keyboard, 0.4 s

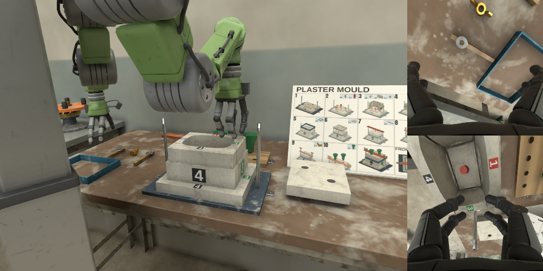R 73 198 687, 2 100 -3, 52 2 85, 37, tips 19 -26 146, 18 26 146, -18 26 146, -18 -26 147. L -415 284 965, 1 100 0, 13 0 -99, 126, tips 18 98 129, 18 -99 131, -18 -98 132, -18 98 131. Base. Camera 371, -1 29 96, 100 4 0

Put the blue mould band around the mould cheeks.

R> d99 r4 w25 i1 e10 j1 x1 L> a22 f28 s86 e19
